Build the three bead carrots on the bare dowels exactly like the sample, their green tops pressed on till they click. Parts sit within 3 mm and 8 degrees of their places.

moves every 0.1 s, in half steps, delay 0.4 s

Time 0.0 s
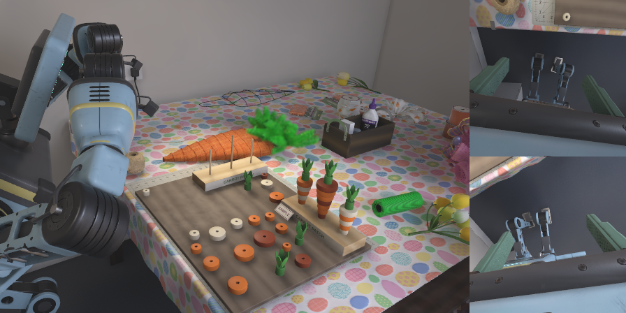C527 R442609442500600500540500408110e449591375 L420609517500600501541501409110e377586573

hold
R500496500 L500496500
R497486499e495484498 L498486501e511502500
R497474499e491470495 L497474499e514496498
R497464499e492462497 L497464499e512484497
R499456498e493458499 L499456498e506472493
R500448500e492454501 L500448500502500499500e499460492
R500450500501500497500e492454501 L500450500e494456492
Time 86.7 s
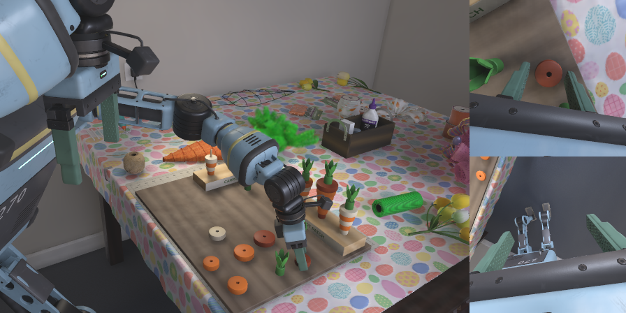C527 R457563370500600500487500401110e422544313 L551668444531595497490500401053e478596496

hold
L500498500
L500480500500502500500
L499456503500504500500
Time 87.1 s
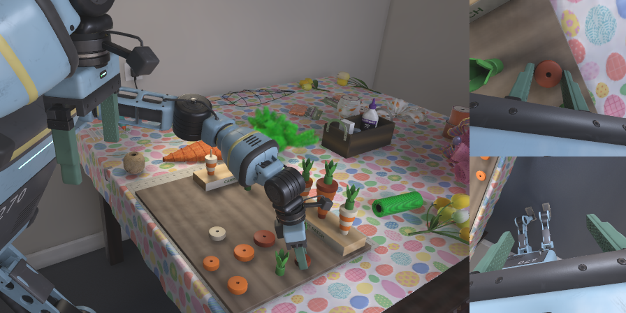C527 R457563370500600500487500401110e422544313 L551668444531595497490500401038e478596496

L495428509500510500500
L491410519500518500500
L482414543499520503500e495450570
L475430566499522503500e486454590
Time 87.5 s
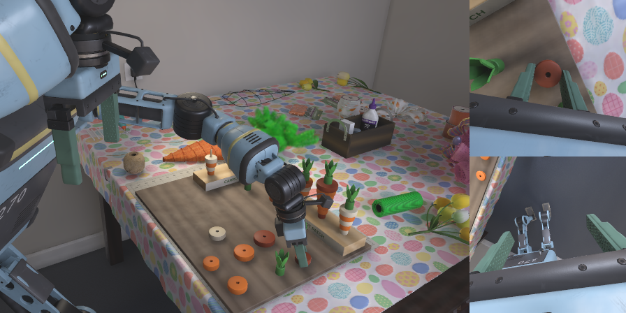C527 R457563370500600500487500401110e422544313 L551664444531595497489500401038e478594497

L469448582500522500500e479468599
L465460588500522500500e469474602
L462470592500522500500
L463476593501522502500
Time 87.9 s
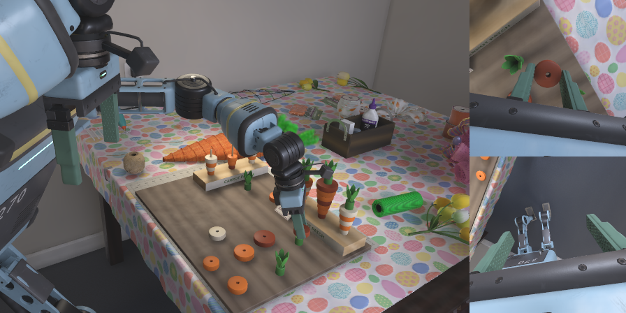C527 R457563370499600500487500401110e422545313 L547646453530595492474500403038e476584512

L462480596501522502500
L464480595500522500500
L461482594500522500500
L461484594500522500500e441500573
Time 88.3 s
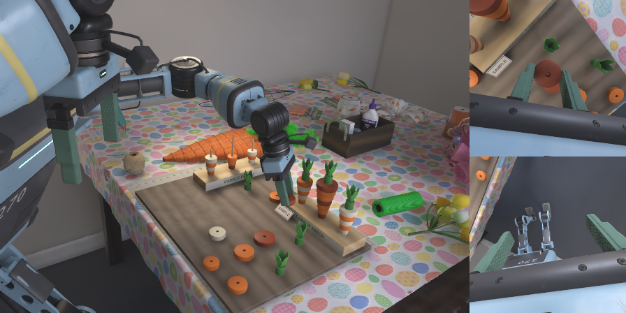C527 R457563370500600500487500401110e422544313 L539639473528595488458500409038e468580534

L462484596500522500500e441496564
L462486596501522502500
L461486594500522500500
L460490595500522500500
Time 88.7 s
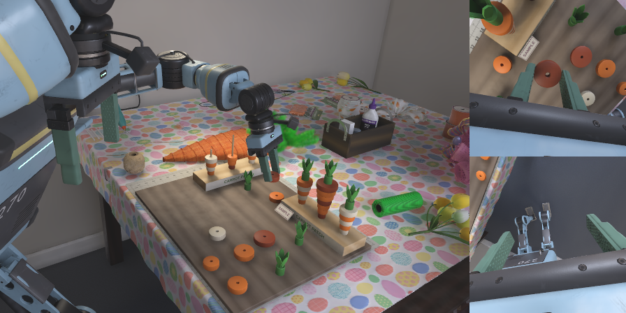C527 R457563370500600500487500401110e422545313 L531635494526595483443500418038e456580552

L462486596500522500500
L462486596501522502500
L461490592501522502500
L461490588500520500500
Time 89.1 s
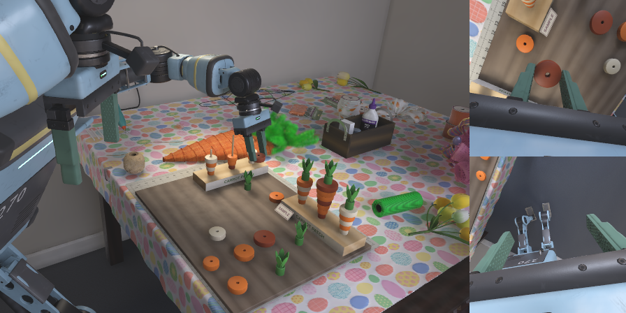C527 R457563370500600500487500401110e422544313 L522632515523595479430500428038e441582564

L467492572500516500500
L477494550500510500500
L488498527
hold
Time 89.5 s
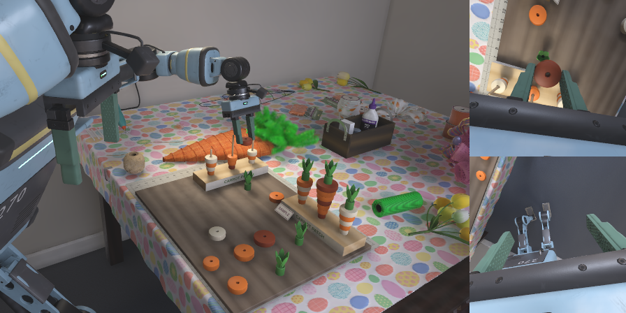C527 R457563370500600500487500401110e422544313 L514629536518595475420500440038e429583571

hold
hold
hold
hold
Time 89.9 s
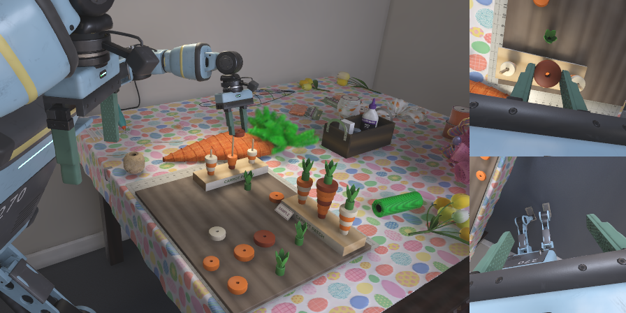C527 R457563370500600500487500401110e422544313 L510628543517595474417500444038e425584573

L501500497
hold
L499500498
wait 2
L491502513
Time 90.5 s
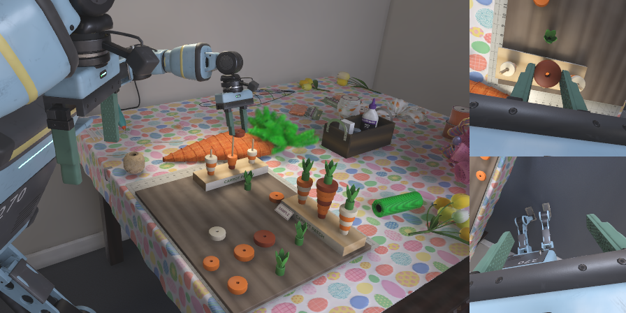C527 R457563370500600500487500401110e422544313 L510628543517595474417500444038e425584573

L483504525
L481504526
L485506520
L492510512
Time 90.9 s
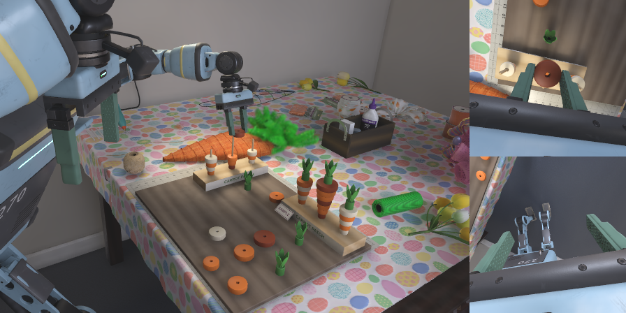C527 R457563370500600500487500401110e422544313 L510628543517595474417500444038e424584573

L498514505
L499518503
L500524500
L500538500
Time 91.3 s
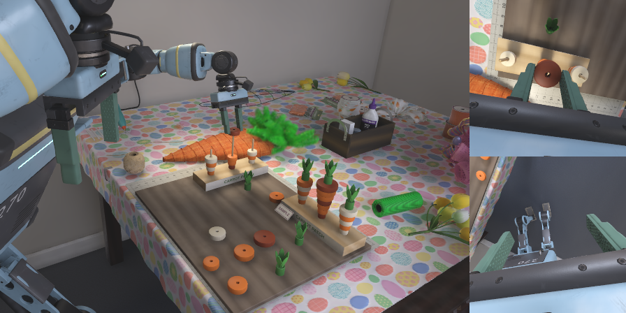C527 R457563370500600500487500401110e422544313 L506630548517595474417500444038e421585575

L500554500
L500566500
L500568500
L501546502
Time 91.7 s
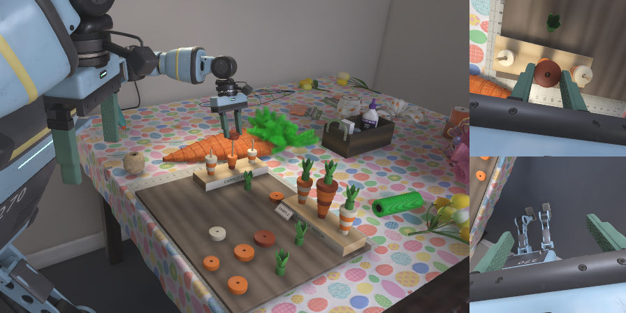C527 R457563370500600500487500401110e422544313 L506636548517595474417500444038e420586575

L501518502502500499511
hold
hold
L500500500
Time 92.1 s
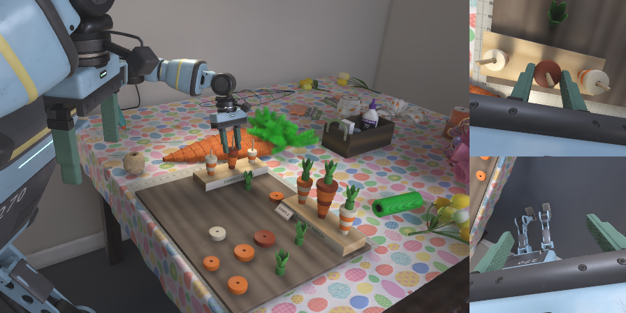C527 R457563370500600500487500401110e422544313 L506649548517595474417499444038e421588575

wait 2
L508486483
L516472462500500500504
L516468434503500503500
L512470411506500504500
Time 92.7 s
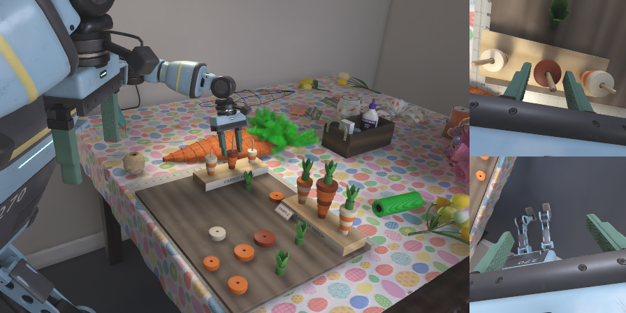C527 R457563370500600500487500401110e422544313 L506649548517595475417500444049e421588575

L509478399506500504500
L501488396507500506500
L494498395507500506500e555494471
L491502397507500506500e554490469
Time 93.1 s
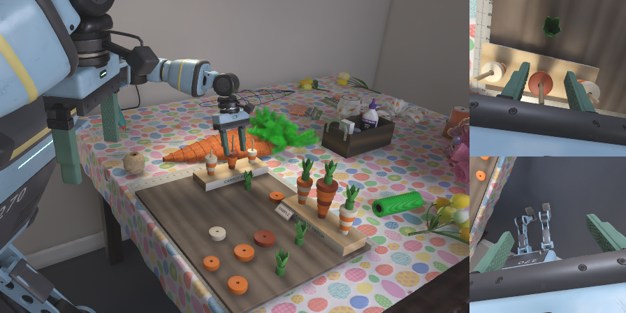C527 R457563370500600500487500401110e422544313 L509644537516596476417500444053e427587572

L488508396507500506500e558494463
L486512397507500506500e560498458
L486514397506500504500e560498453
L483518398507500506500e560500449
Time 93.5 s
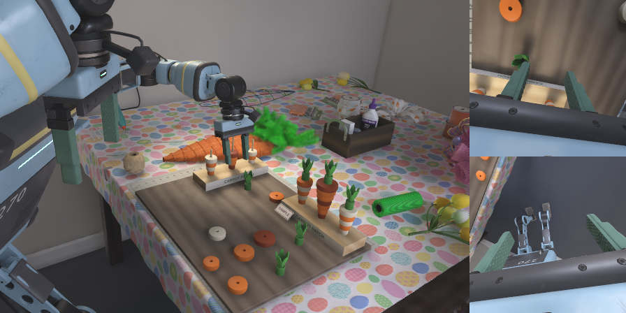C527 R457563370500600500487500401110e422544313 L509641515513598482417500444053e439585566

L481518399507500506500e562502439
L481520399507500506500e559504436
L481522399506500504500e556504431
L479526400507500506500e554508425
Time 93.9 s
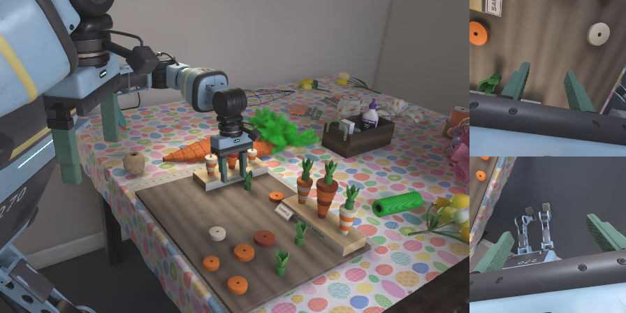C527 R457563370499600500487500401110e422545313 L506644492509599487417500444053e452585556

L480526402507500506500e550510421
L478530402507500506500e546512413
L477532405506502504500e540514409
L477534410506502504500e532518415
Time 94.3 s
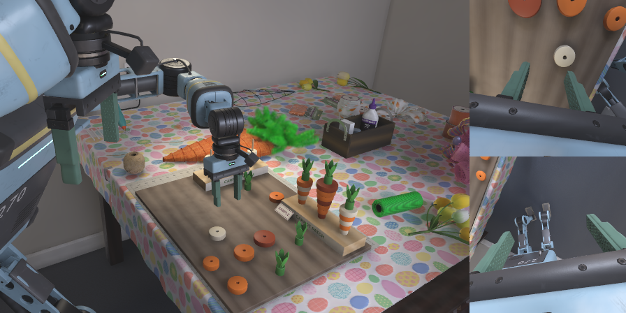C527 R457563370500600500487500401110e422544313 L502649470505600493417500444053e465586540

L481532429503500503500e523516428
L488528453503500503500
L494514476
hold
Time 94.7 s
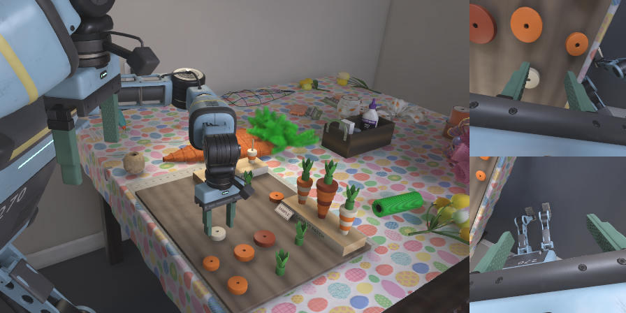C527 R457563370500600500487500401110e422544313 L497656448501600498417500444053e474589520

hold
L501500502
hold
hold
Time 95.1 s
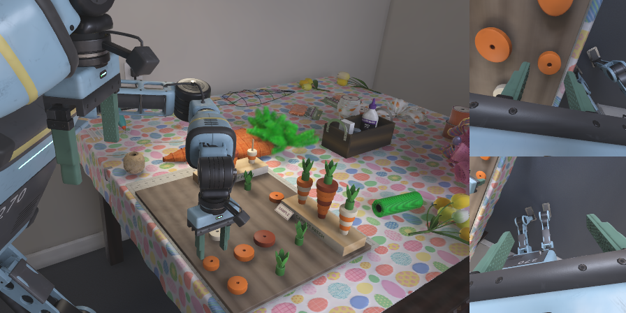C527 R457563370500600500487500401110e422544313 L494660439500600501417500444053e476591513

L501518497
L501534497
L501538497
L499532498
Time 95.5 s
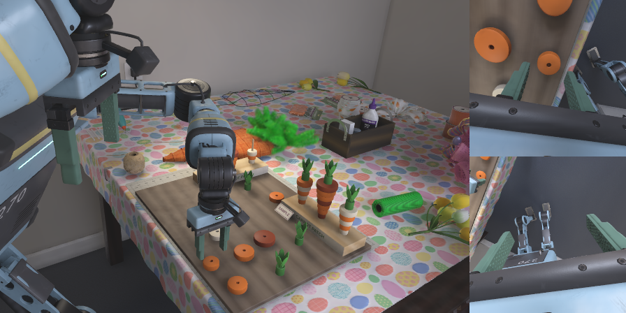C527 R457563370500600500487500401110e422544313 L494660439500600500417500444053e476591514

L500520500
L500510500
L500504500
L500502500
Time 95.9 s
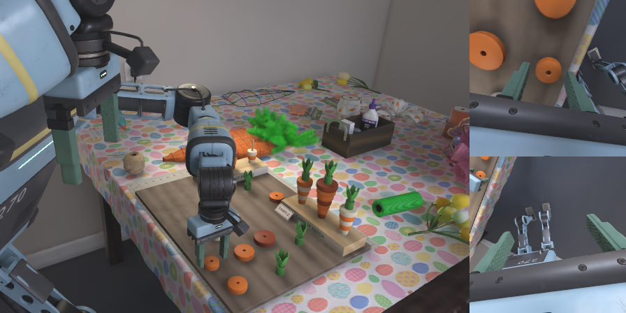C527 R457563370500600500487500401110e422544313 L494668439500600500417500444053e476596512

L500500500500498500476
L500500500
hold
hold
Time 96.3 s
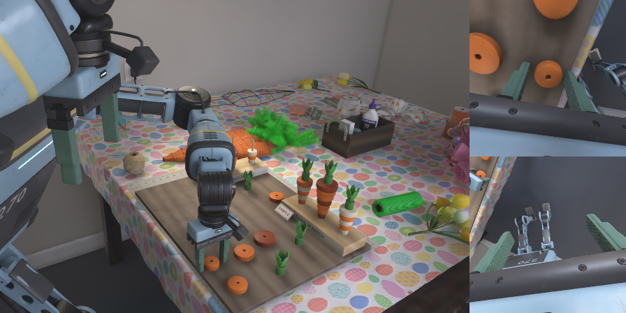C527 R457563370500600500487500401110e422544313 L494669439500600500417500444053e476597512

hold
hold
L501498502
L504486514
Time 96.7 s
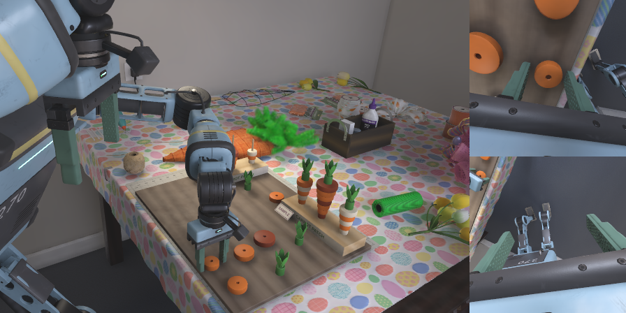C527 R457563370500600500487500401110e422544313 L494669439500600500417500444039e476597512

L510472531
L519464557
L527462580e482470567
L530464592498500501500
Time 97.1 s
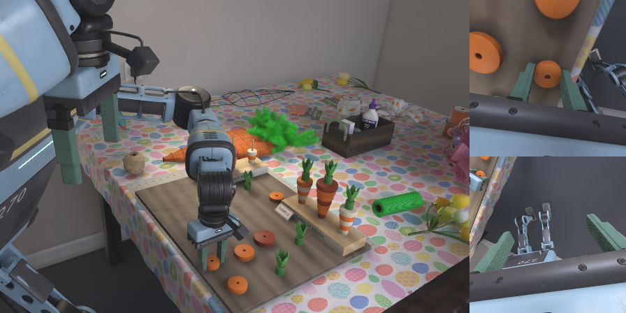C527 R457563370500600500487500401110e422544313 L495668440500600500417500444038e476596513

L531468593
L531470593
L530472596
L530474596e466480557
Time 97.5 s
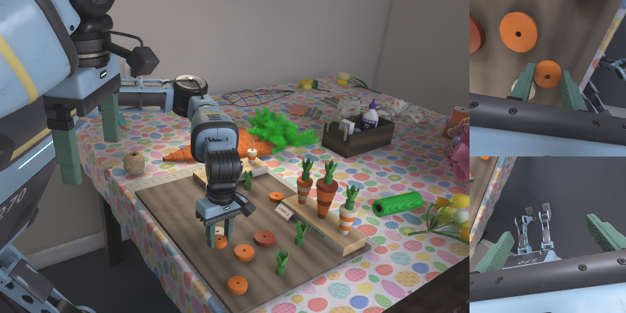C527 R457563370500600500487500401110e422544313 L500660456500600500417500444038e472591527

L532474595
L532474595
L530476596
L531476598
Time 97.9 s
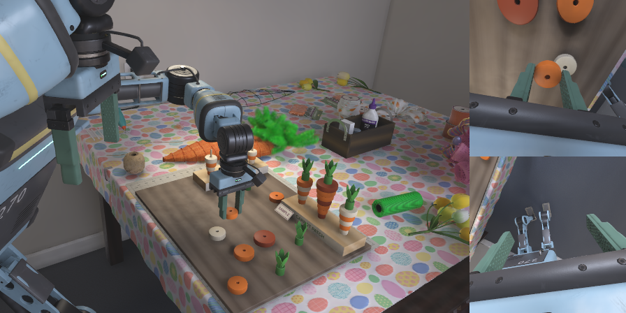C527 R457563370500600500487500401110e422544313 L507654477500600499417499444038e464587541

L529478599e469486534
L528478597
L530478596
L528480597
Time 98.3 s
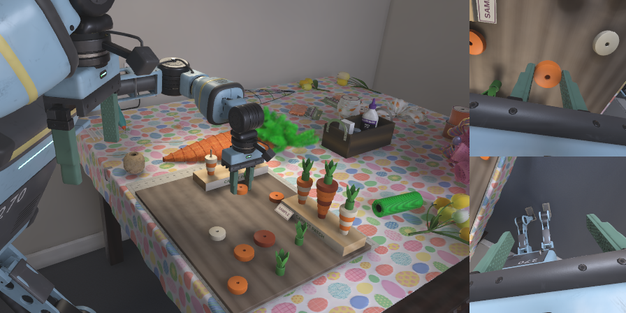C527 R457563370500600500487500401110e422544313 L514648498499600499417499444038e457586551

L528480597
L527480600
L525480599e488492508
L525482599501500497500e495490504
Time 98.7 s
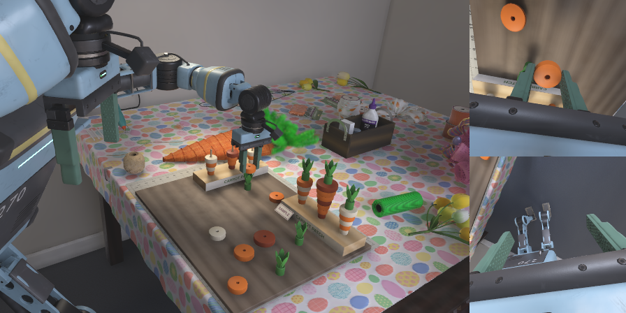C527 R457563370499600500487500401110e422544313 L520643520499600500417499444038e452584556

L520482594e503492501
L510488576
L505488555
L500496529
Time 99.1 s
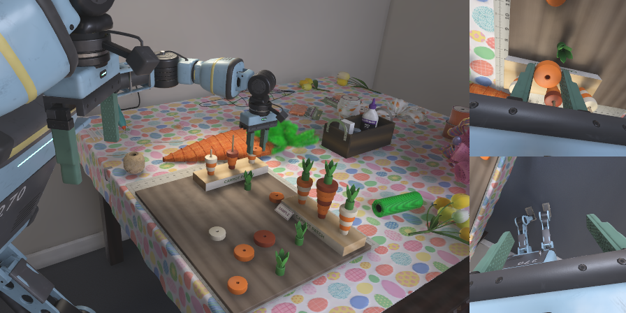C527 R457563370500600500487500401110e422544312 L526639541500600500417500444038e450583558

hold
hold
L502500499
hold
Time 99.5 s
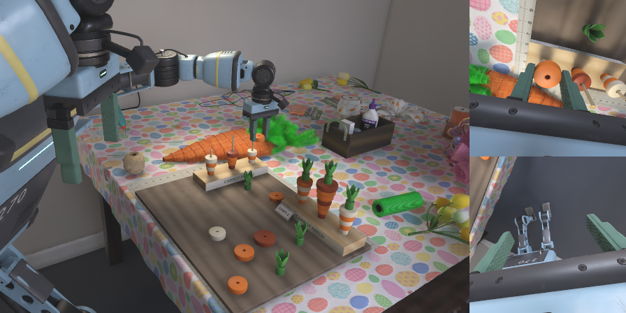C527 R457563370500600500487500401110e422545313 L527637554500600500417500444038e449583558

hold
L492502510
L484504523
L483504525
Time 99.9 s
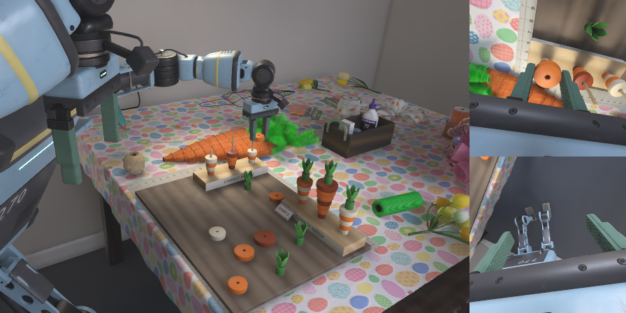C527 R457563370500600500487500401110e422545313 L527637554500600500417500444038e450583558

L486506522
L492510512
L498512505
L500516500
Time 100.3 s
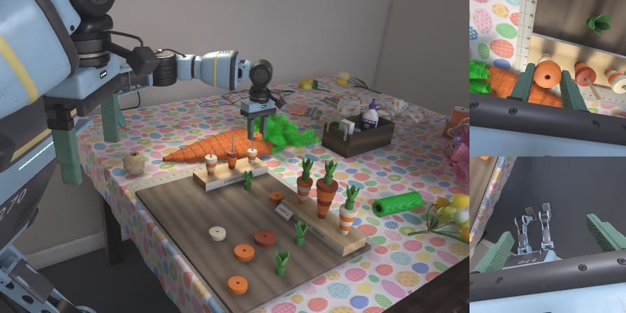C527 R457563370500600500487500401110e422545313 L525638558500600500417500444038e447583560

L500524500
L500542500
L502552499
L500538500
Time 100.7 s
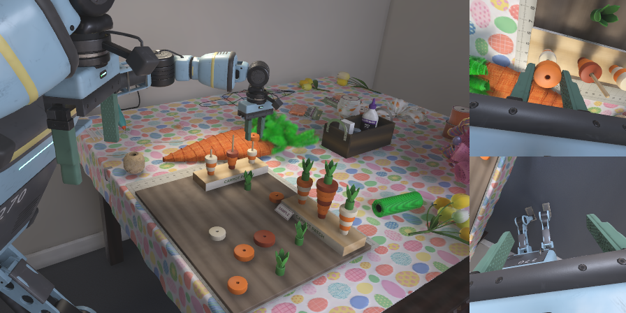C527 R457563370500600500487500401110e422545313 L524640560500600500417500444038e446584561

L500516500500500500511
hold
hold
hold
